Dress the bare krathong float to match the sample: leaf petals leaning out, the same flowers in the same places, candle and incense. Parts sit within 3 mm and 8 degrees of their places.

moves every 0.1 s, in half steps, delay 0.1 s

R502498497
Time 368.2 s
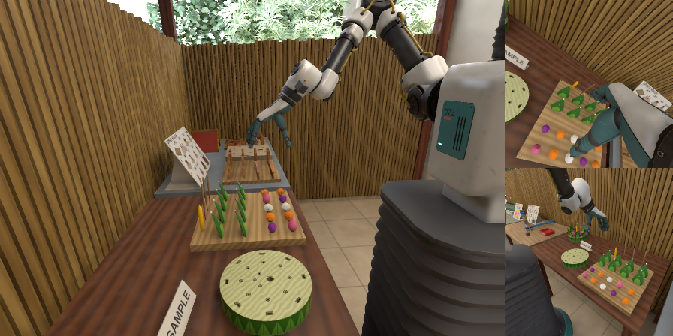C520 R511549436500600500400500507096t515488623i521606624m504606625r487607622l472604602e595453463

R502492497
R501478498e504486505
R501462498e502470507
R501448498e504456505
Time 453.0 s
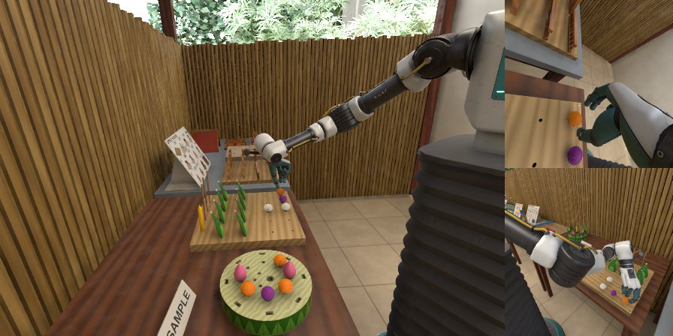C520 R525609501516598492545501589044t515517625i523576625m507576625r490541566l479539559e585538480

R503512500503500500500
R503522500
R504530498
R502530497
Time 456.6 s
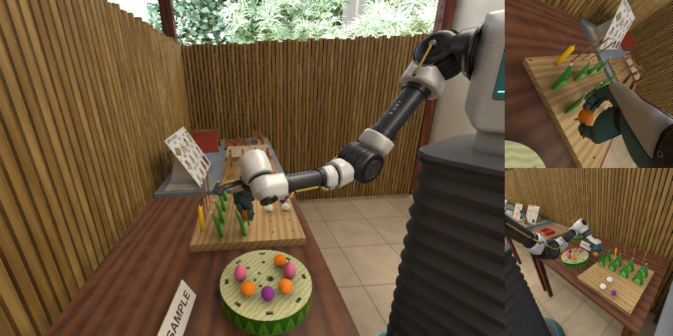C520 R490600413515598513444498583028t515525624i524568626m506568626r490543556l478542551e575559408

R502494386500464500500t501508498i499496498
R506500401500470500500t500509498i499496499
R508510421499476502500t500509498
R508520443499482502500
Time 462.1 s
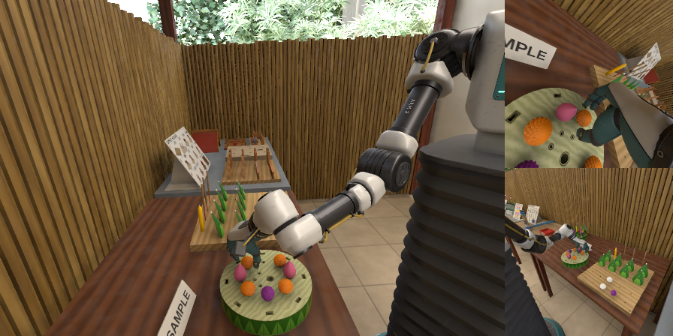C520 R491612382510598518421497561045t515517625i523576625m506577626r490540566l479539559e579557392

R502458507500502500500
R505460519500506500500t500503500i500499500m500498500
R511470544498514499500t500502500
R517482566496520499500
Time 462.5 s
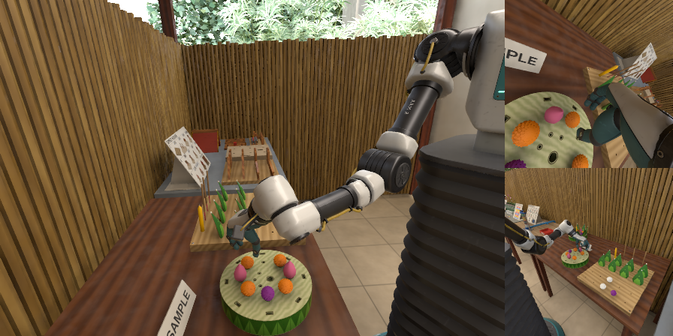C520 R492605387511598516424498565042t515518625i523576625m506575626r490540566l479539559e580558395

R520494591496526499500
R525504605494530498500
R529510616494534498500
R531510617496534499500
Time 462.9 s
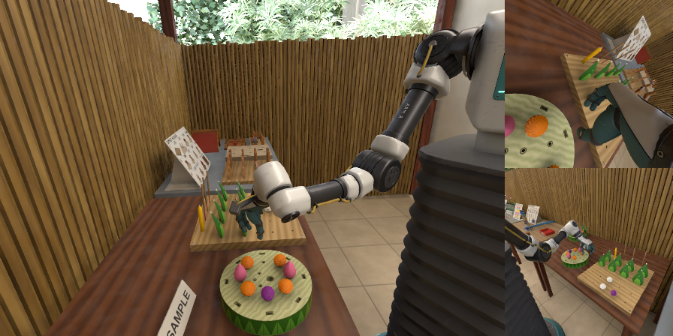C520 R497606408515598509439502580042t515518625i523575625m506575626r490540566l479539559e581564410

R532508618497534500500
R537504619496534502500
R538500618497534500500
R540496619497534500500
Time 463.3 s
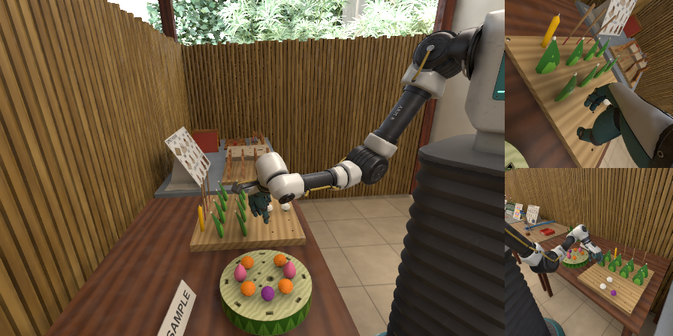C520 R504608433515599502461504592042t515518625i523575625m506575626r490540566l479539559e584565432

R541492617499534502500
R542488616500534500500
R543484614501534498500
R545482608503532500500
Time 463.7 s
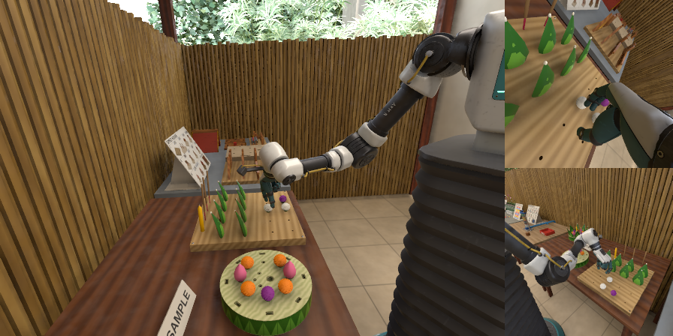C520 R513606458515599498485505599042t515518625i523575625m506575626r490540566l479539559e588558458

R546484601504530498500
R543486589504526495500
R536494571504524495500
R533504553504520495500
